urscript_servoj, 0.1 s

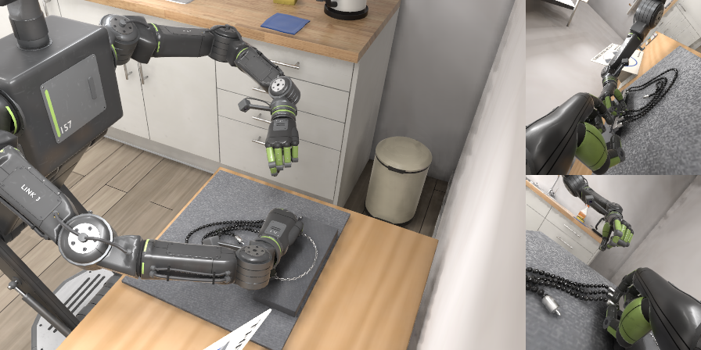R joints 64 10 -63 40 128 -66 -87, 577 47 19, -3 54 -84, -2 84 54, 0, tips 19 37 106, 19 56 108, 7 45 63, -10 43 56, -22 42 51. L joints 58 60 -66 96 128 -39 -71, 513 163 75, 28 -42 -86, -21 85 -48, 9, tips 18 -30 106, 18 -64 108, 6 -43 74, -10 -41 66, -22 -39 59. Torso joints 407. Base. Camera 851 -666 830, -32 70 -64, 90 43 2
servoj([1.1255, 0.1735, -1.1003, 0.6918, 2.2377, -1.1527, -1.5249]) # right
rq_move(255) # right
set_thumb([0.019, 0.037, 0.106]) # right
set_index([0.019, 0.056, 0.108]) # right
set_middle([0.007, 0.045, 0.063]) # right
set_ring([-0.010, 0.043, 0.056]) # right
set_little([-0.022, 0.042, 0.051]) # right
servoj([1.0168, 1.0403, -1.1443, 1.6828, 2.2336, -0.6845, -1.2375]) # left
rq_move(231) # left
set_thumb([0.018, -0.030, 0.106]) # left
set_index([0.018, -0.064, 0.108]) # left
set_middle([0.006, -0.043, 0.074]) # left
set_ring([-0.010, -0.041, 0.066]) # left
set_little([-0.022, -0.039, 0.059]) # left
set_torso([0.407])
set_base([0.000, 0.000, 0.0000])

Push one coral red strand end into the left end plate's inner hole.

servoj([1.1249, 0.1883, -1.0997, 0.7151, 2.2345, -1.1492, -1.5098]) # right
rq_move(250) # right
set_thumb([0.019, 0.034, 0.107]) # right
set_index([0.018, 0.059, 0.108]) # right
set_middle([0.007, 0.044, 0.063]) # right
set_ring([-0.011, 0.043, 0.056]) # right
set_little([-0.021, 0.042, 0.051]) # right
servoj([1.0601, 0.9963, -1.1766, 1.6662, 2.1798, -0.7290, -1.2025]) # left
rq_move(232) # left
set_thumb([0.018, -0.029, 0.106]) # left
set_index([0.017, -0.064, 0.108]) # left
set_base([0.000, 0.000, -0.0001])
